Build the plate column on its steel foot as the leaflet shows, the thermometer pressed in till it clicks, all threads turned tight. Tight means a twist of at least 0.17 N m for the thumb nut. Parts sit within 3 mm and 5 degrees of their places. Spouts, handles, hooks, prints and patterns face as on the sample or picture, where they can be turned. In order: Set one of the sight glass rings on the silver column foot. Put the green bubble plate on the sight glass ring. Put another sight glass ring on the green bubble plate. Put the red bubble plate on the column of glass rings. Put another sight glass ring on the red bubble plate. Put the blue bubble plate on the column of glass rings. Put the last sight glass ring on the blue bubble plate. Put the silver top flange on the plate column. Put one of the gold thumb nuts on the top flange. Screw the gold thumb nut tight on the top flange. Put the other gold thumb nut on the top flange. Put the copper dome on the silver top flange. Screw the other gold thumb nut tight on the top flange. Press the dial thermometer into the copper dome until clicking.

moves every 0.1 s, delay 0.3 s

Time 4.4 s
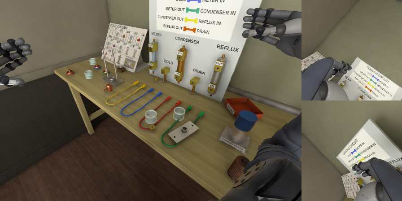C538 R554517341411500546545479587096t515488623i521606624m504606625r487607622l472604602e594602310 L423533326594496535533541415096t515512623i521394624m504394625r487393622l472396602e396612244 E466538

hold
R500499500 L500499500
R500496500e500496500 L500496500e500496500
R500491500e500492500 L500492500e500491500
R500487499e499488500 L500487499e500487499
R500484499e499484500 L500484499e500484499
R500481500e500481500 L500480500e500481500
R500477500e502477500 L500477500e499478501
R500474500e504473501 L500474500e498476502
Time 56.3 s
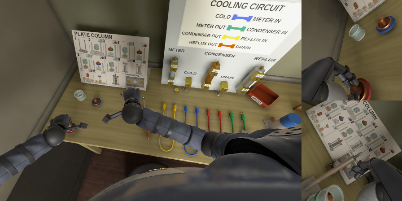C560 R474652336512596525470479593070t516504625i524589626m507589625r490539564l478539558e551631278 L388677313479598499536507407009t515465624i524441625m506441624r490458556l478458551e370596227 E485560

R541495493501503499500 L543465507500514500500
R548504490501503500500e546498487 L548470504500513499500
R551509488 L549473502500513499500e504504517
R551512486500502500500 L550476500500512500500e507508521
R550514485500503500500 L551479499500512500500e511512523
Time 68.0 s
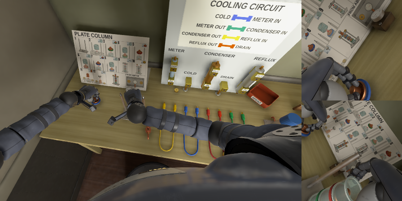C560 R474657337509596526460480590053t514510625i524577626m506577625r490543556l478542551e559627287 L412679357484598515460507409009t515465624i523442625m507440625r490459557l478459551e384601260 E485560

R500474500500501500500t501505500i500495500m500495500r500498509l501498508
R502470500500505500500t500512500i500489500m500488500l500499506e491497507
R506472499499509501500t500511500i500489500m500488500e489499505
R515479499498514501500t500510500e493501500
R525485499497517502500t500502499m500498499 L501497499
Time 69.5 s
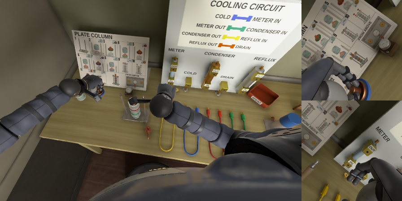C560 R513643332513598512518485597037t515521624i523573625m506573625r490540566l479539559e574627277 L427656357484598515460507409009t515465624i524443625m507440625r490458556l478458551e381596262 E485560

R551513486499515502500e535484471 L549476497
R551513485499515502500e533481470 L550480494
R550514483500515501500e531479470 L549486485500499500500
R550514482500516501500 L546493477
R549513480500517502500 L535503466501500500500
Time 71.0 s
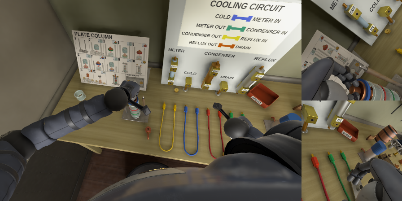C560 R594662303507600501590493542038t515520624i524573625m506573625r490540566l479539559e614596227 L474642335484597516461508408009t514465624i524443625m506440625r490457556l478458551e399606272 E485560

R539519490500518500500e492508496
R528524494500517500500e491516503 L500500500
R517526497500514500500e491519507
R508516499500508499500
R502505500
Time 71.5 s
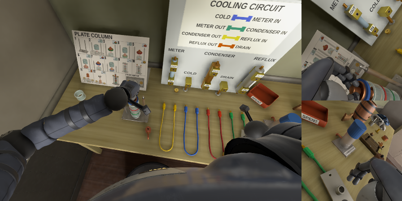C560 R618670294505600500600495508038t515520624i524573625m506573625r490540566l479539559e611594219 L474642336484597516461508408009t514465624i524443625m506440625r490457556l478458551e399605272 E485560

hold
R499499499500500500500
L500500500
R500500500 L500504500500499499500
L501509500499499498500
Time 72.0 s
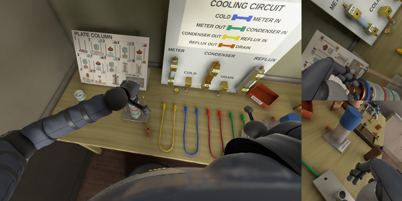C560 R622677293505600500600495495038t515520624i524573625m506573625r490540566l479539559e609599221 L474642336484597515460508408009t514465624i524443625m506440625r490457556l478458551e399605272 E485560

L500510500
L500509500
L500506500
hold
hold
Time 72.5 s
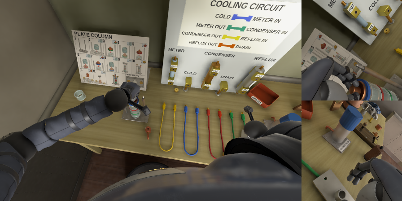C560 R622677293505600500600495495038t515520624i524573625m506573625r490540566l479539559e608599221 L474645336486598514461508408009t514465624i524443625m506440625r490457556l478458551e399607271 E485560

L500500500500501500500t500489496i499504498m500506497
Lt500496499i500501500m500502499
Lt500501500i500499500m500499500
Lt500502500i500498500m500498500
L500498500t500503500i500497500m500497500
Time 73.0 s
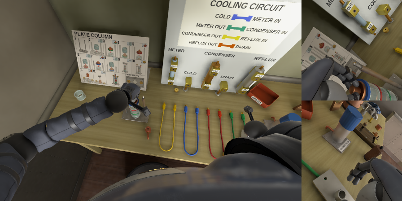C560 R622677293505600500600495495038t515520624i524573625m506573625r490540566l479539559e608599221 L475647336486598515461508408009t514465624i524443625m506440625r490457556l478458551e399607270 E485560

L500495500t501500500i500499500m500501500
L500485500t501504500i500495500m500496500r500500501l500500501
L497476500500499500500t501513500i500486500m500487500r500503503l500502504
L488468500501495500500t501521500i500478500m500479500r500502506l500501503
L476466502501493499500t500523500i500477500m500479500r500501504l500501504e485485502
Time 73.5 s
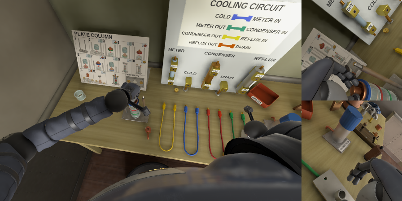C560 R622677293505600500600495495038t515520624i524573625m506573625r490540566l479539559e608599221 L474646336486598515461508408015t514468624i524440625m506437625r490457556l478458551e399607271 E485560

L463474506501493499500r500500503e476483494
L453485510502493500500t500508500r500500502l501502504e472485486
L448497513502494500500r500500502
L448507516502495500500i500499500r500500502l501501503
L450515517502495500500r500500502
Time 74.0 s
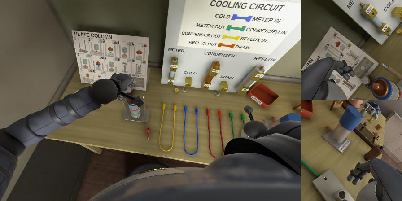C560 R622677293505600500600495495038t515520624i524573625m506573625r490540566l479539559e608599221 L465631337485598515469510406065t514493624i524413625m506413625r490459562l478460555e392601271 E485560

L452519518502496500500r500500502
L454522518502497500500
L455524517502497500500
L455526518502497500500e491496489
L455527518502497500500
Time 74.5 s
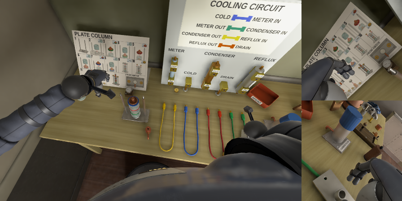C560 R622677293505600500600495495038t515520624i524573625m506573625r490540566l479539559e608599221 L437635346484597517478513403069t515496624i524411625m506411625r490459565l479461559e380596260 E485560

L456528517502497500500
L458529517502497500500
L459530517503497500500
L459531517503496500500
L459532516503496500500
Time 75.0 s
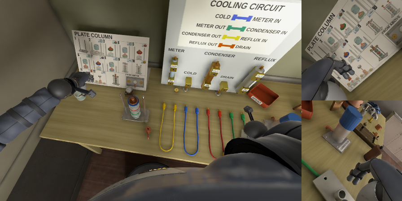C560 R622677293505600500600495495038t515520624i524573625m506573625r490540566l479539559e609599221 L413649356483597519483516403069t515496624i524411625m506411625r490459565l479461559e376595254 E485560

L462532515503496500500
L471531511504496500500
L481526508504497501500
L491515503502498501500
L497504501
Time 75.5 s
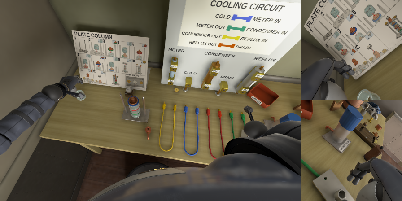C560 R622677293505600500600495495038t515520624i524573625m506573625r490540566l479539559e609599221 L390667365482596522490521403069t515496624i524411625m506411625r490459565l479461559e380598257 E485560

hold
hold
hold
hold
L501507500
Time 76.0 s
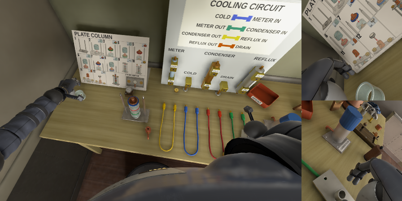C560 R622677293505600500600495495038t515520624i524573625m506573625r490540566l479539559e608599221 L385674367481595525493524403069t515496624i524411625m506411625r490459565l479461559e384602259 E485560

L502513500
L501517499
L500518500t500495500i500506500m500504500
L500518500t500494500m500505500
L500515500i500506500m500505500
L500508499t500495500i500506500m500505500
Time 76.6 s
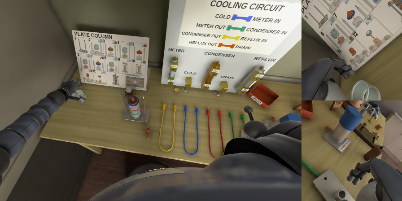C560 R622677293505600500600495495038t515520624i524573625m506573625r490540566l479539559e608599221 L385678367481595525493524403069t515496624i524411625m506411625r490459565l479461559e386604260 E485560

L500502500t500495500i500506500m500505500
L500500500i500505500m500505500
Lt500501500i500499500m500505500
Lt501497500i500501500m500501500
Lt501487499i499505500m500504499r500500498l500499498
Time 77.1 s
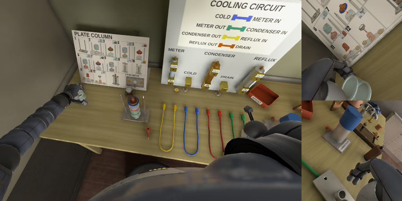C560 R622677293505600500600495495038t515520624i524573625m506573625r490540566l479539559e608599221 L385685367481595525493524403053t515488624i524421625m506419625r490459565l479461559e390606262 E485560

Lt501478497i499510499m500507498r500500497l501500497
Lt501478497i499511499m500510498l501500497
L500498500t501478496i499512498m500512497r500500497l501500497
L500496500t502478496i499512498r500500497
L500491500l500500498
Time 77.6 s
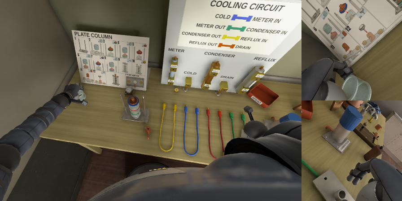C560 R622677293505600500600495495038t515520624i524573625m506573625r490540566l479539559e608599221 L385685367481595525493524403050t515486624i524422625m506421625r490459564l479461558e390606262 E485560

L500488500r499500497l500500498
L500491500
Lr500499497l500499498
hold
hold
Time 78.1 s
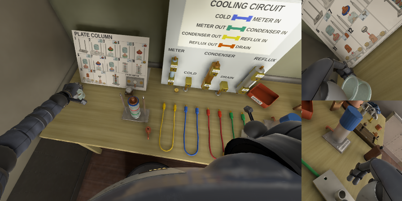C560 R622677293505600500600495495038t515520624i524573625m506573625r490540566l479539559e609599221 L385681367481595525493524403049t515486624i524423625m506422625r490460560l479461554e388605261 E485560

L501486500r499499499l500499499
L504470500e483487494
L512458499500500499500
L522455496
L530455494
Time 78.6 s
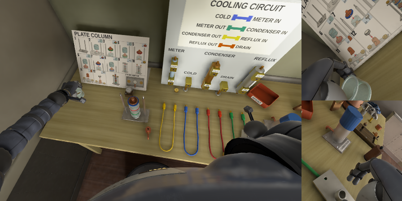C560 R622677293505600500600495495038t515520624i524573625m506573625r490540566l479539559e609599221 L386676367481595525493524403049t515486624i524423625m506422625r490458557l478459552e387604260 E485560

L536459492499499500500
L540463490
L542465488500498500500
L543468487e502500504
L544469486499498499500
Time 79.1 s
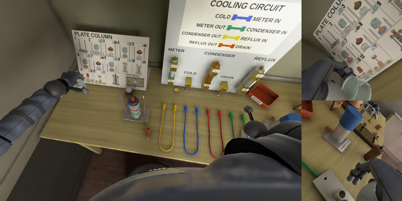C560 R622677293505600500600495495038t515520624i524573625m506573625r490540566l479539559e609599221 L401653364481595524494524403049t515486624i524423625m506422625r490458556l478459551e379599255 E485560

L545471485
L546473484499498500500
L546474483500498500500
L547475483500498500500
L547478482499497500500e523506522
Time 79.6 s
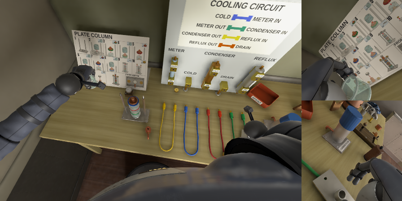C560 R622677293505600500600495495038t515520624i524573625m506573625r490540566l479539559e609599221 L424636356481595523498523403049t515486624i524423625m506422625r490458556l478459551e381600258 E485560

L548480481499496500500e527506524
L549483481499496500500e533508524
L550488480499496500500e538510523
L548497481499494500500e541511520
L544507482500492500500e542513514
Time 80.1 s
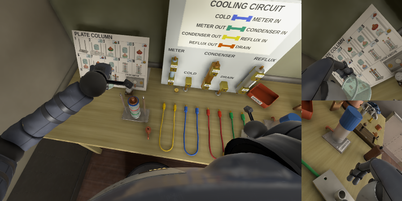C560 R622677293505600500600495495038t515520624i524573625m506573625r490540566l479539559e609599221 L450624346480595522503523403049t515486624i524423625m506422625r490458556l478459551e393604268 E485560

L534522487500492500500e535515504
L522534492499492499500e525516495
L510539496499492499500e516515491
L503535499500494500500e509511490
L501521500500497500500e504506494
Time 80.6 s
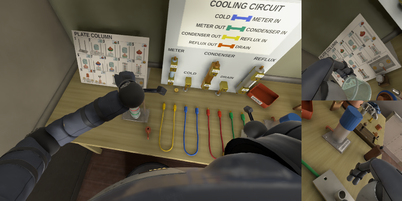C560 R622677293505600500600495495038t515520624i524573625m506573625r490540566l479539559e608599221 L472629337477596518516522404049t515486624i524423625m506422625r490458556l478459551e413611276 E485560

L500507499
hold
L499500500500500500500
R500501500
R499508500 L499504501
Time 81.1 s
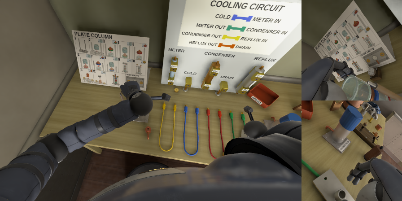C560 R622677293505600500600495495038t515520624i524573625m506573625r490540566l479539559e608599221 L474641336477596516523522405049t515486624i524423625m506422625r490458556l478459551e419615272 E485560

R499516500t500503500i500497500m500497500 L499508501
R499519501t500505500m500498500 L500510500
R500518501t500502500m500498500 L500509500
R500511500t500505499i500497499m500498499 L500505500
Rt501512498i499493499m500494499r500500497l500500498
R499500499t500502500i500499500m500499500r499500500l501500500
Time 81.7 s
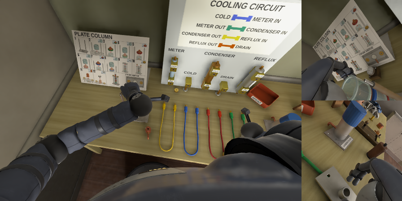C560 R622682293505600500600495495033t515523624i524571625m506571625r490540566l479539559e607602222 L474644336476596516523522405049t515486624i524423625m506422625r490458556l478459551e418616271 E485560

Rt500504499i500498500m500498500r500500499l500500499
Rt500508498i500496499m500497499r500500497l500500498
Rt501516496i499491498m500492498r500500497l501500497
R500498500t501512497i499493499m500494499r500500497
R500496500t501511497i499492499m500494499r500500497l501501498
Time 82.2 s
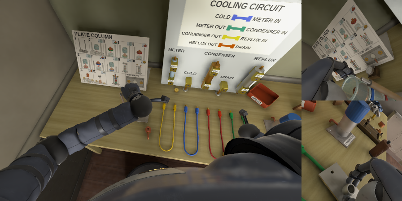C560 R622685293505600500600495495023t516529623i523567625m506568624r490540565l479539559e606604223 L474645337477596516523522405049t515486624i524423625m506422625r490458556l478459551e418617271 E485560

R500491500t501509497l500500498e505494500
R500487501t501512497i499492498m500493498r500501497l500500498
R500490501t501515495i499491497m499493497r500501497l500500498
R500494500t502517494i499491497m499492497l500501498
Rr500501498
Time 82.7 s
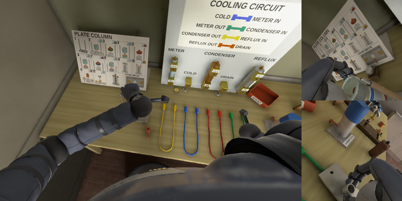C560 R622684293505600500600495495017t515532623i523564625m506565625r490540560l479540555e606603222 L474645337476596516523522405049t515486624i524423625m506422625r490458556l478459551e418617271 E485560

Rt502519494i499490497m500491497l500501499
R499498500500499500500t502519493i498489496m500490496r500501499l500501499 Lt501483498i499509499m500508499r500499499
R498491501500494500500t502521493i498488496r499501499 Lt500494500i500503500m500503500r500499500
R497482502500488500500m500489496r499501499l500501499 Lt500501500i500499500m500499500r500501500
R493479504500484500500t502521492 Lt500502500i500498500m500498500r500501500
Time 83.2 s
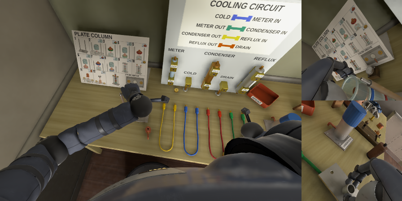C560 R622681293505600500600495495016t515533623i524563625m506564625r490542557l478541552e607601222 L474645337476596516523522405049t515486624i524423625m506422625r490458556l478459551e418617271 E485560

R489479507500482500500e514478498 Lt500503500i500497500m500497500
R484481511500482500500e513481502 L500498500t500504500i500496500m500496500
R480483514500482500500e511485505 L500495500t500506500i500491500m500493500r500501502l500500503
R475484516500481500500e510488508 L500485500m500494500r500501506l500501503
R471484517500481500500e510491512 L499476500r500501505l501502506
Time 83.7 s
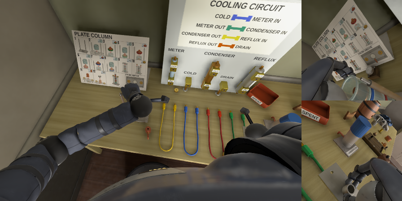C560 R619673295505600501598495517016t515533624i524563625m506564625r490543556l478542551e612593220 L474645337476596516523522405054t515489625i524421625m506419625r490459556l478459551e418617271 E485560

R467484520501482500500e509495517 L498475497500501500500
R463485522501482500500e508499522 L497480493501502499500r500500502l500500503
R459485524500482500500e507503526 L493488480502504498500i499500500r500500502l500500502
R456485525500482500500e505507530 L487495466502505498500r500500502
R454484525500483500500e502511533 L481503457503505498500r500500502
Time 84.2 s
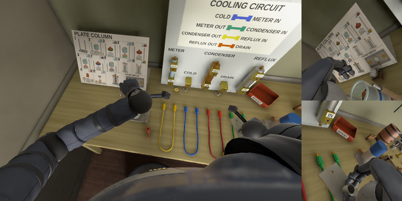C560 R605665304505600502586495550016t515533624i524563625m506564625r490543556l478542551e618587225 L474636336477596516523522405068t515495625i524412625m506412625r490460562l479461557e418615273 E485560

R453484524500484500500e498515533 L476509456503505497500r500500502l501500501
R453484523500484500500e494519532 L473519461503505496500
R453485523500485500500e490522532 L471528467503505496500r500500501
R453484522500486501500e485524531 L469534473503505497500
R452483521501487501500e481526530 L469537476503505497500
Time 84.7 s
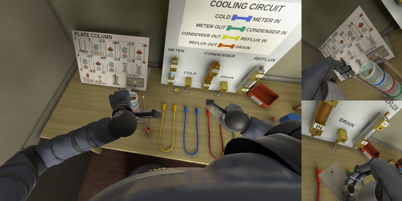C560 R581658318504600504565494575016t515533624i524563625m506564625r490543556l478542551e619593242 L466635319482596523515526405068t515495625i523412625m506412625r490460565l478461559e403616261 E485560

R452483520501487500500e477527531 L470537475503505496500
R452483519500487500500e473526532 L472534474503504496500
R452482518500488501500e470524532 L478527478503504496500
R452481517500488501500e467522533 L484520483503504496500
R452481516500488500500e465519534 L492511490502502497500
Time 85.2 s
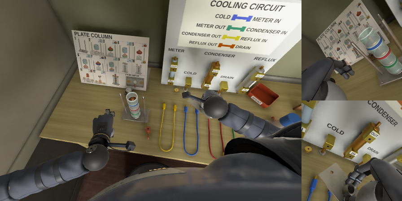C560 R556649330504600505543494590016t515533624i524563625m506564625r490543556l478542551e610606259 L450653304491595530508531405068t515495625i523412625m506412625r490460566l479461560e381609236 E485560

R452481515500488500500e463516534
R451480514501489501500e462513533 L500500500500500500500
R451480512501489501500e460509532 L500499501
R450479509500489500500e459506531
R450479507500489500500e458502529
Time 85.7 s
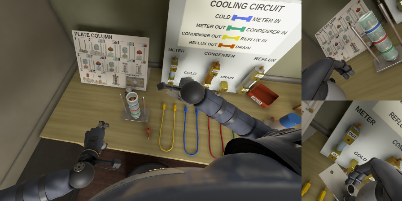C560 R529640339503600505522494597016t515533624i524563625m506564625r490543556l478542551e592618278 L443662296498594534505534406068t515495625i523412625m506412625r490460566l479461560e374603225 E485560

R450479505500489501500e459500526
R450480502500489501500e459498524
R450482497500489500500e459496520
R450485493501490500500e460496515
R455493486501491501500e466499507
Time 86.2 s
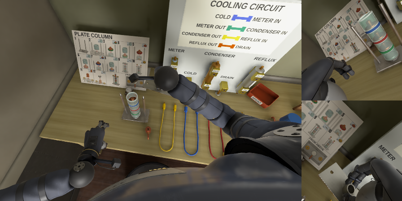C560 R502629345501600506501494600016t515533624i524563625m506564625r490543556l478542551e569621294 L443662297498594534505534406068t515495625i523412625m506412625r490460566l479461560e374602225 E485560

R462502480500492501500e475502500 L500500499
R476510481t503521492m500488494
R489514486500501500500
R497510492
hold
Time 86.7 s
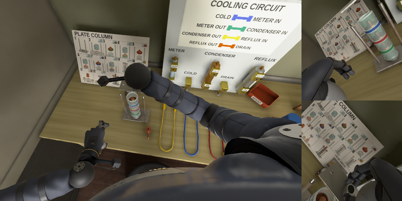C560 R477625340500600506483494598016t515533623i524563625m506564625r490543556l478542551e550619300 L444662297498594534505534406068t515495625i523412625m506412625r490460566l479461560e374602225 E485560

hold
hold
R501504500499499499500
R501509499498498498500
R501511499498498499500
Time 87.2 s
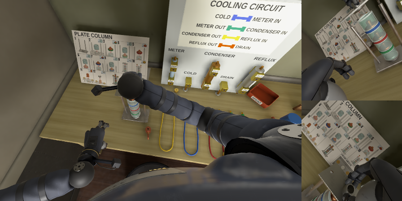C560 R474629336500600506484494598016t517532624i524563625m507563624r490543556l478542551e548621298 L443662297498594534505534406068t515495625i523412625m506412625r490460566l479461560e374602225 E485560

R500510500
R500510500
R501509499m499490496
R501505499
hold
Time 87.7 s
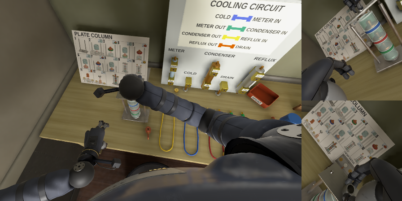C560 R474634336501600504481496598016t517532624i524563625m507563624r490543556l478542551e549622297 L443662297498594534505534406068t515495625i523412625m506412625r490460566l479461560e374602225 E485560

hold
R500499500t501516495i498491498m500492497
Rt500506498i499497499m500497499
Rt500499500i500501500m500501500
R500498500t500498500i500502500m500502500
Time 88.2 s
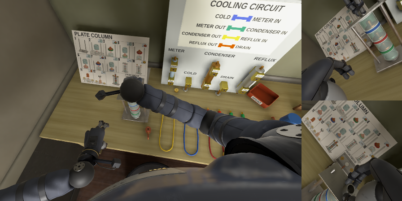C560 R474636336501600504481496598016t516533624i524563625m506563625r490543556l478542551e550623295 L443662297498594534505534406068t515495625i523412625m506412625r490460566l479461560e374602225 E485560

R500497500t500497500i500503500m500503500
R500495500t500501500i500500499m500500499
R500486500t500495500i500504500m500504500r500500501l500500501
R501477501500499500500t500492500i500507500m500506500r500500503l501498504
R505475509500497499500t499492500m500506500r501497505l500499503
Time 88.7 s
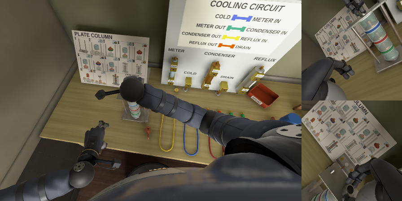C560 R474636336501600504481496598022t516530624i524566625m506566625r490543556l478542551e550623296 L443662297498594534505534406068t515495625i523412625m506412625r490460566l479461560e374602225 E485560

R512477519500496499500t499495500m500504500r500498506l501498505
R525488522500500500500r500499503l500500503e520492511
R537500520500504501500r500500502l500500503
R546512510499507500500r500500502l500500502
R549519498499509500500
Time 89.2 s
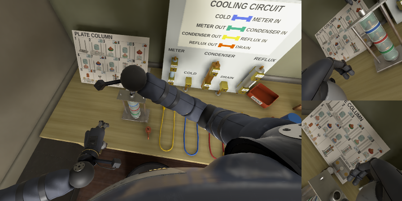C560 R476625340502600504478496597036t516522624i524573625m506573625r490540561l478540555e549619301 L444662297498594534505534406068t515495625i523412625m506412625r490460566l479461560e374603226 E485560

R547523489500510500500r500500502
R545524484500511500500r500500502l501500501
R543525480500511500500r500500502
R543525478500511500500l501499501e541498467
R542524477500511500500e540494466
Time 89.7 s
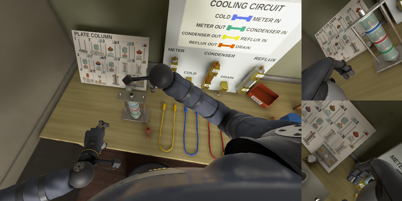C560 R500631343502600503491497600038t515521624i524573625m506573625r490540564l478540558e569621294 L443661297498594534505534406068t515495625i523412625m506412625r490460566l479461560e374602225 E485560

R542524476500512500500e537491464
R541524474499512500500
R540524472499512500500
R539523472500513499500
R539523472500514499500
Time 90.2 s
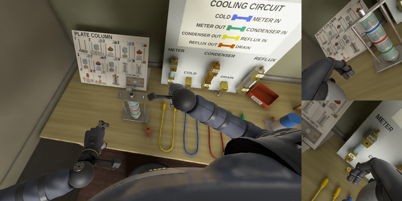C560 R523645331502600503512497599038t515521624i524573625m506573625r490540566l479539560e591619274 L443661297498594534505534406068t515495625i523412625m506412625r490460566l479461560e374602225 E485560

R540523471499514500500e527477469
R540522470499515500500e525475472
R539521470500516500500
R539521470500517500500
R538520470500517500500
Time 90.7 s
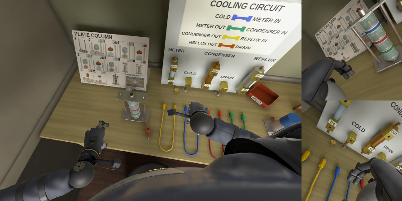C560 R545658315502600501536498593038t515521624i524573625m506573625r490540566l479539560e608610255 L443662297498594534505534406068t515495625i523412625m506412625r490460566l479461560e374602225 E485560

R536518471500518500500e510482478
R534517472499519500500
R531515475499519500500
R528513478500519500500
R525512479500519500500
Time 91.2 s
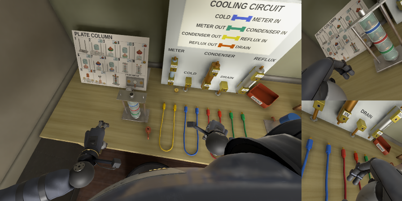C560 R564668300501600501561498579038t515521624i524573625m506573625r490540566l479539560e616597240 L443662297498594534505534406068t515495625i523412625m506412625r490460566l479461560e374603225 E485560

R522510481500518500500e497497485
R520508484500518500500e496499488
R518506487500518500500
R515506489499519500500
R512505491499519500500
